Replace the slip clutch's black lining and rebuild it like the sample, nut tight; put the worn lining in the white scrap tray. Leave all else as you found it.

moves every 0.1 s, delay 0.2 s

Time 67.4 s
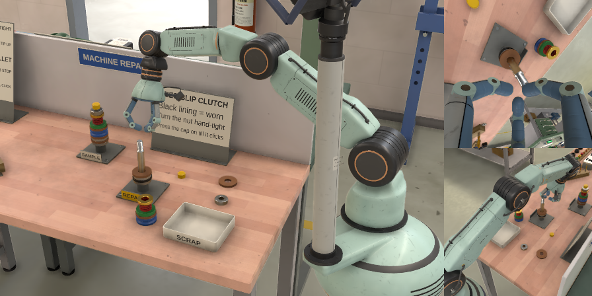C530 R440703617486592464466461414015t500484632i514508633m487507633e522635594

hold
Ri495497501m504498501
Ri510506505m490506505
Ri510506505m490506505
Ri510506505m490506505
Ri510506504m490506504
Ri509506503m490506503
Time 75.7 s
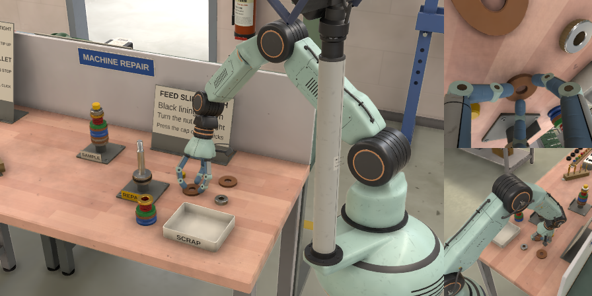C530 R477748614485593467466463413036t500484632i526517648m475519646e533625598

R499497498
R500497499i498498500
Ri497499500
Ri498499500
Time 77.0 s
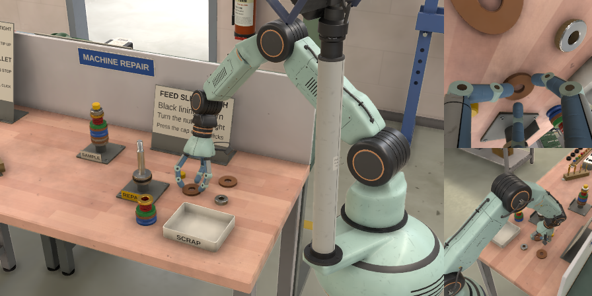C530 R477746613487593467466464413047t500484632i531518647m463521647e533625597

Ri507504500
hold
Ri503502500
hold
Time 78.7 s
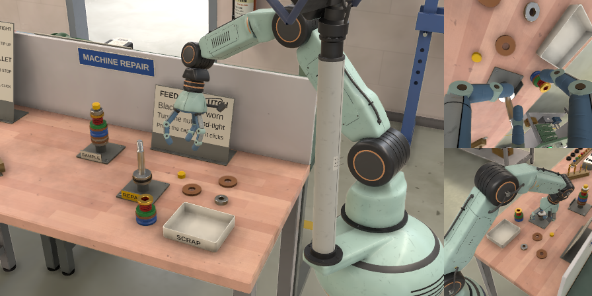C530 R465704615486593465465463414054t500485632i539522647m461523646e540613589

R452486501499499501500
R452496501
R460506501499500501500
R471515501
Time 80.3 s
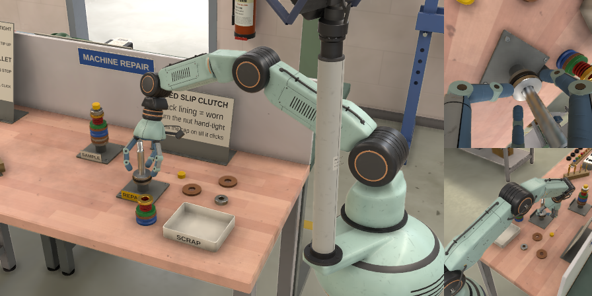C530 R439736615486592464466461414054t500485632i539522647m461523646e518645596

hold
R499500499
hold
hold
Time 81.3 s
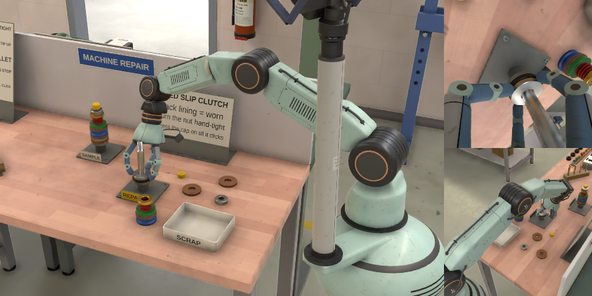C530 R439736614486592464466461414046t500484632i534519648m467519647e517645595

Rm509496499
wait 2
R500498500
R500493500
R500483500
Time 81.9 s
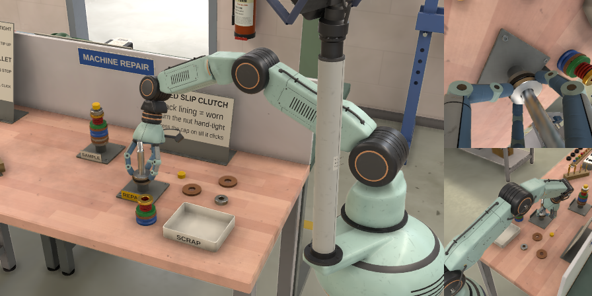C530 R439736614486592464466461414044t500484633i533518649m469517649e517645595

R501474500
R501467500
R501465500
R500464500
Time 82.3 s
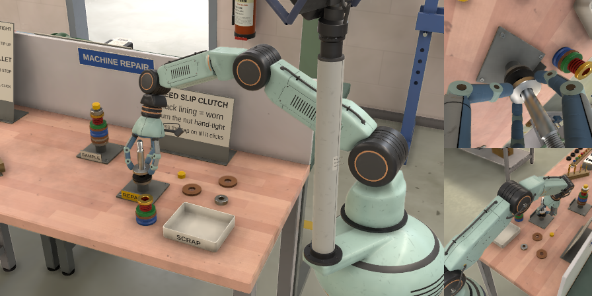C530 R439726614486592464466461414043t500484633i533518649m469516649e519640594

R500466500
R501472500
R501482500
R500491500
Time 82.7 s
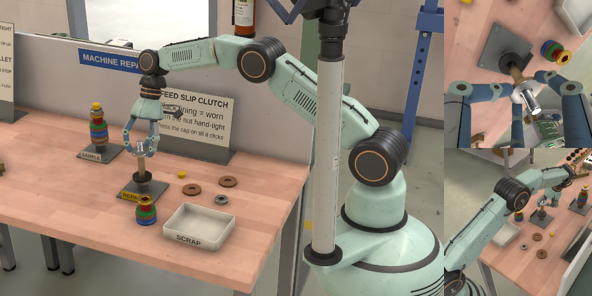C530 R439713614486592464466462414043t500484633i533518649m469516649e521635593

hold
hold
R500492500
R501483500
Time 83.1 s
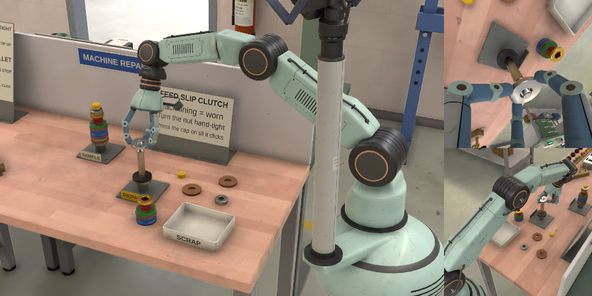C530 R439710614486592464466461414043t500484633i533518649m469516649e522635593

R504477500
R510476500
R525482500
R540493500
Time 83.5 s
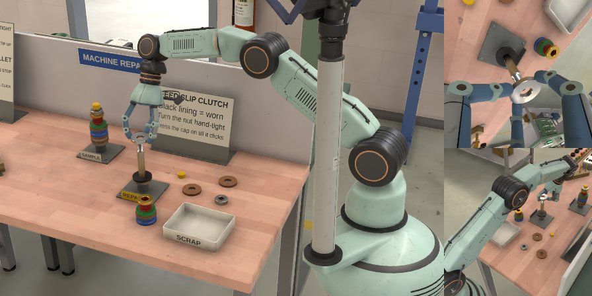C530 R441701614486592464466462414043t500484633i533518649m469516649e524631592

R548504500
R548515500501500499500
R542528501
R535538501501500499500
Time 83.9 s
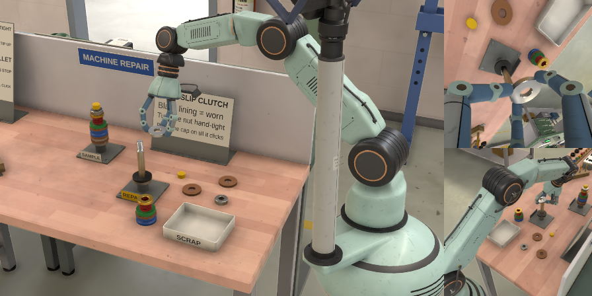C530 R457701614485592464466461414043t500484633i533518649m469516649e537615589

R526545500
R519549500501500499500
R513551501
R508551501
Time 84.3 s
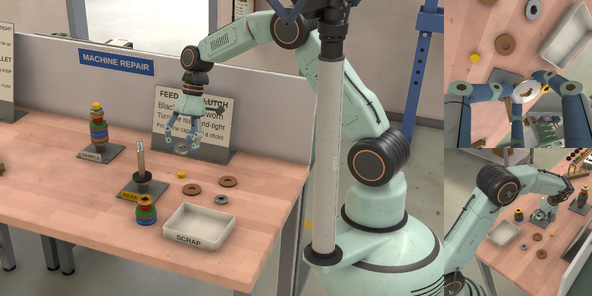C530 R472721614486593466466463414043t500484633i533518649m469516649e540615592

R504547501
R503540500501500499500
R501527500
R500517500501500500500
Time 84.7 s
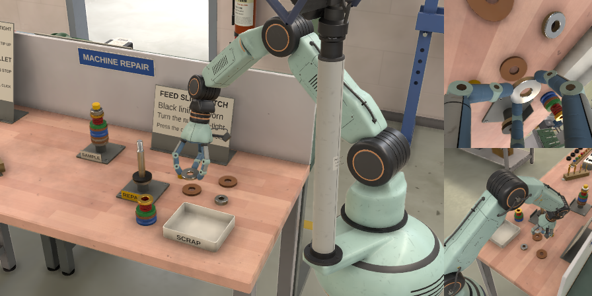C530 R475740614487593466466463414043t500484633i533518649m469516649e534623597

R500511500
R500508500
R500504500
hold
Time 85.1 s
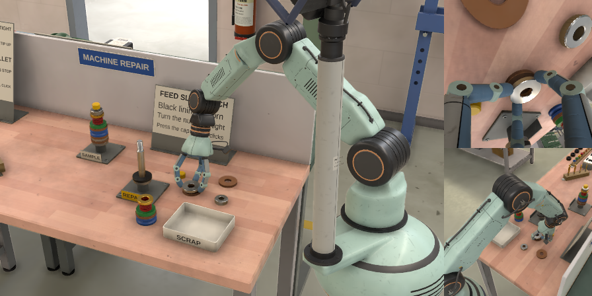C530 R475748614487593467466464413043t500484633i533518649m469516649e532627598

R500501500
hold
Ri506504500m493504500
Ri510505500m491505500
Ri510505500m490506500
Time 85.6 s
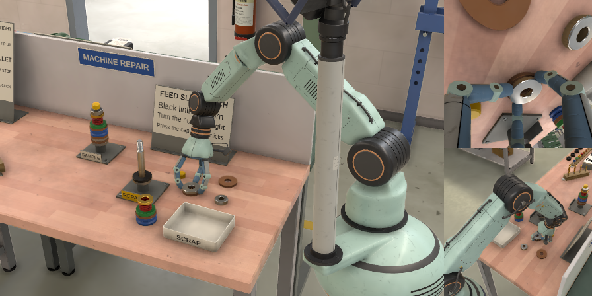C530 R475748614487593467466464413046t500484632i535519649m467517649e532627598

Rt500499500i506503500
Ri499500500m499501500
Ri496498500m502499500
Rm503498500
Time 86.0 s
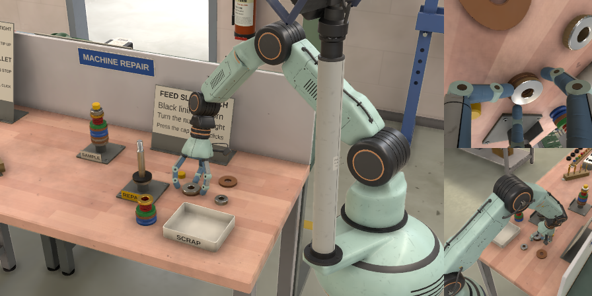C530 R475748614487593467466464413057t500484632i541523650m460522649e532627598

hold
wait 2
R501497502
R501490504
R501477503i500500499m500501500
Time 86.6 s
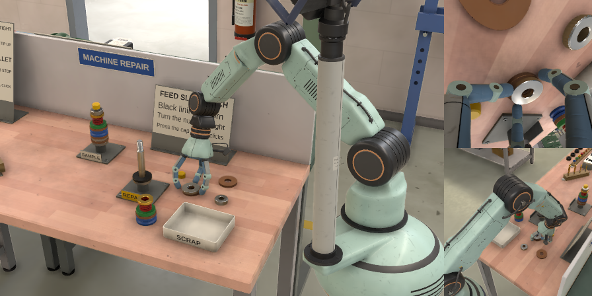C530 R475748614487593467466464413053t500484632i538521650m462520649e532626598

R500465501i500501498m499502499
R499455499i501502498m499502498
R496449499499500500500
R492449500i501501499
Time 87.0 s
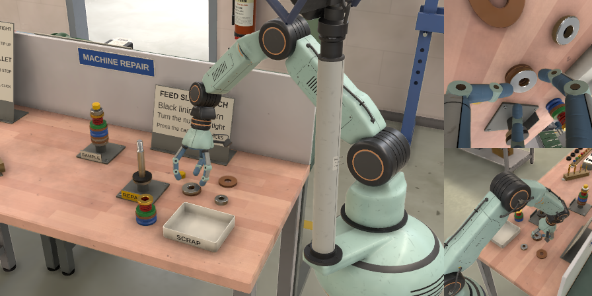C530 R475734615487593467466465413053t500484632i538521648m462521648e537619595

R487450500499500500500
R481453500i500500499
R474457500498500501500
R465465500
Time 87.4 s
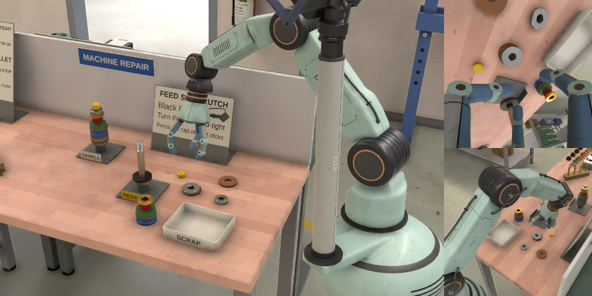C530 R471714615486593466465464413055t500484632i539522647m461522647e541613590

R457474500
R452486500499499500500
R452496500
R462508500499500501500
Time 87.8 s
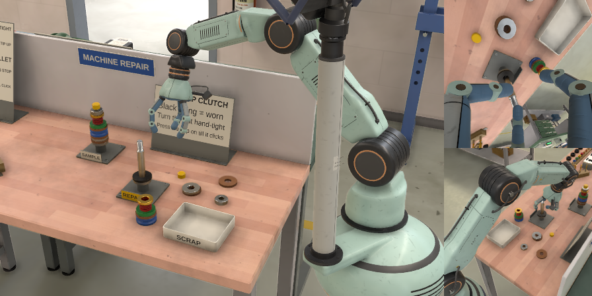C530 R454699616486593465466462414055t500484632i539522647m461522647e532621591

R475517501
R487527501
R495534500
R499538500
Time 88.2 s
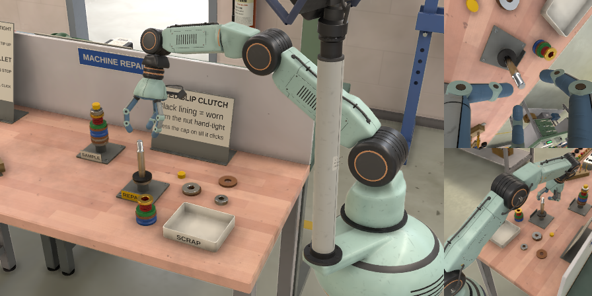C530 R440704616486592464466462414055t500484632i539522647m461522647e522635593

R500540501
R500540501
R500539500
R500535500
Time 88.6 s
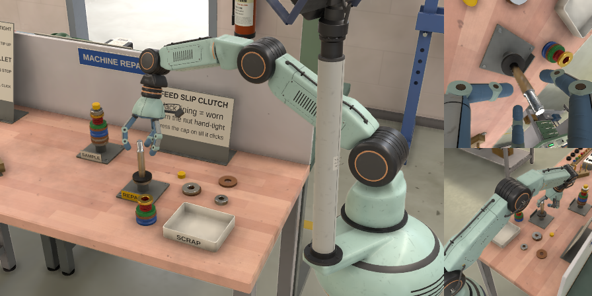C530 R440721616486592464466461414055t500484632i539522647m461522647e520640595

R500529500
R500523500
R499516499
R499509497
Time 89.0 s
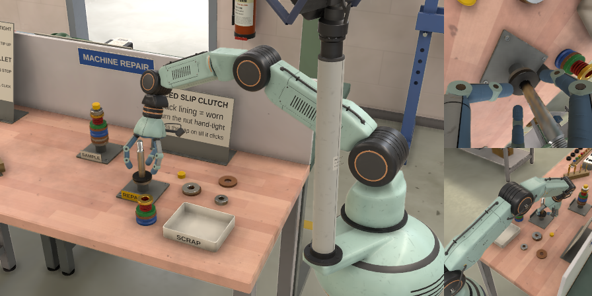C530 R440735616486592464466461414055t500484632i539522647m461522647e518645596

R498504496
R499501497
hold
hold
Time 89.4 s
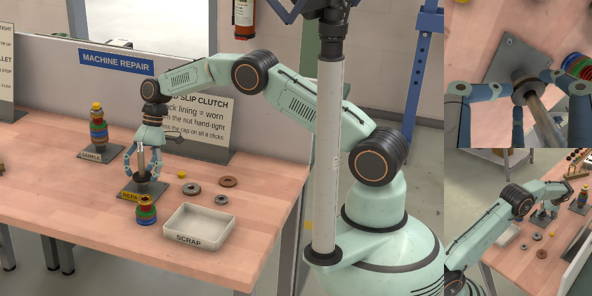C530 R439739615486592464466461414055t500484632i539522647m461522647e517646596

Ri491495500m509495500
Ri493496501m507496501
Rm507496501
Ri494497502m507497501
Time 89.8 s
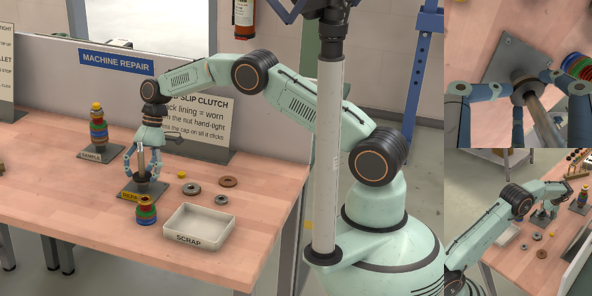C530 R439739614486592464466461414049t500483632i535520647m465520647e517646596

Rm508497500
Ri493496501m509497500
Ri491496499
hold
hold
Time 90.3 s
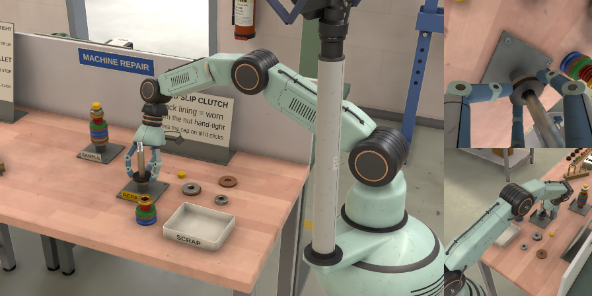C530 R439738614485592464466461414047t500483633i535519650m466519649e517646596

R500497500
R500491500
R500481500
R500472500
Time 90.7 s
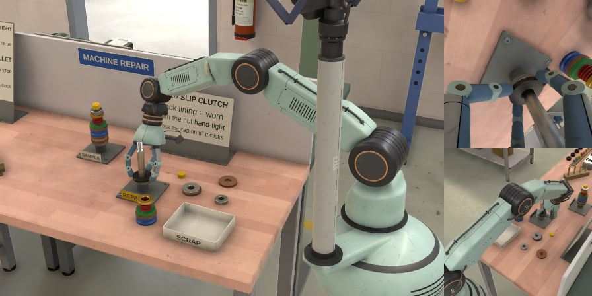C530 R439737614486592464466461414047t500483633i535519649m466518649e518645596

R500466500
R500464500
R500462500
R501464499
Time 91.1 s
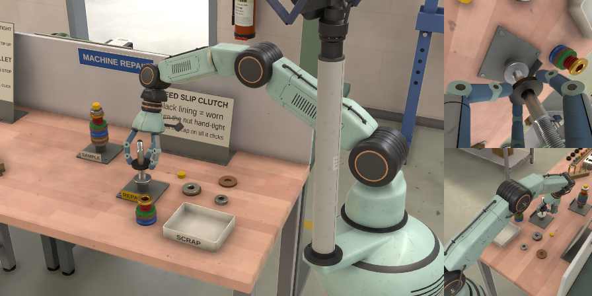C530 R439721614485592464466461414047t500483633i535518649m466518649e520639594

R501472499
R500481500
R500490501
hold
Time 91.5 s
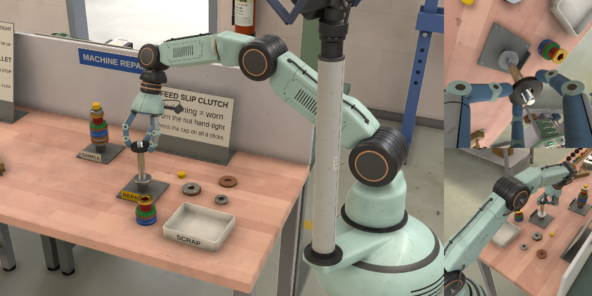C530 R439710614485592464466462414047t500483633i535518649m466518649e522635593

R500500500
hold
R500499500
R500492500
R500484500
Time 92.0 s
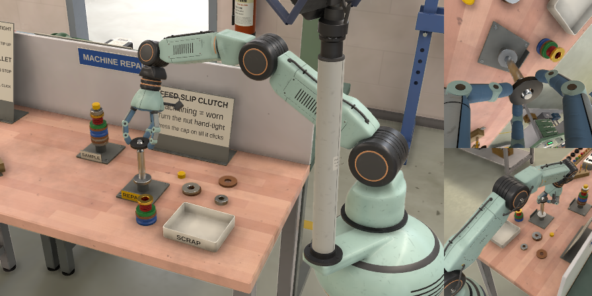C530 R439709614486592464466461414047t500483633i535518649m466518649e522635593

R502478497500498500500
R506477493501495500500
R515482483503492500500
R524490471504489500500
